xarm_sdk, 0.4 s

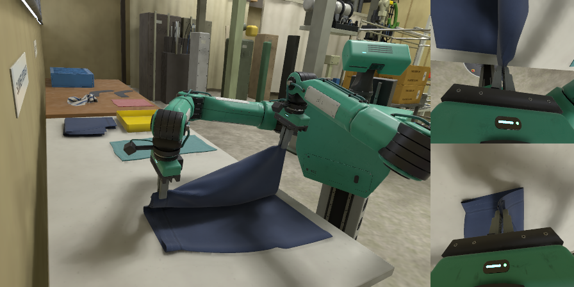R 676 -305 114, -6 -16 -99, -37 -91 17, 6. L 287 -148 221, -7 -16 -98, -37 -91 18, 4. Base. Camera 1154 234 513, -75 -58 -32, -63 77 9
right.set_servo_cartesian([675.8, -305.1, 114.3, 170.4, -0.1, -22.1])
right.set_gripper_position(43)
left.set_servo_cartesian([287.4, -147.8, 221.2, 169.9, 0.3, -22.2])
left.set_gripper_position(32)
base.move(0.0, 0.0, 0.0)

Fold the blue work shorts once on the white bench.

right.set_servo_cartesian([673.5, -303.5, 113.9, 169.7, -0.3, -21.6])
right.set_gripper_position(35)
left.set_servo_cartesian([285.2, -144.9, 220.4, 169.2, 0.1, -22.2])
left.set_gripper_position(15)
base.move(0.1, 0.1, 0.0)
